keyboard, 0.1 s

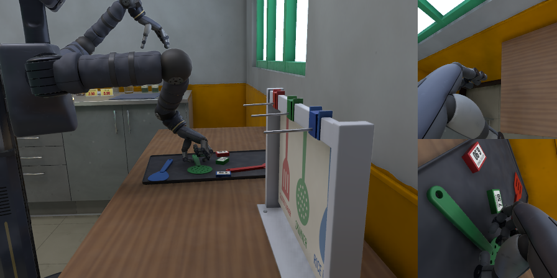R -49 364 1116, 6 91 -41, 99 0 15, 17, tips 16 24 106, 17 70 108, 6 43 74, -10 40 66, -21 39 60. L -246 -61 1568, 0 100 0, -90 0 -44, 96, tips 15 12 123, 21 -106 124, 4 -106 125, -13 -107 122, -28 -104 102. Base. Camera 377, -1 24 97, 100 3 0

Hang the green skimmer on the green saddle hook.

R> f3
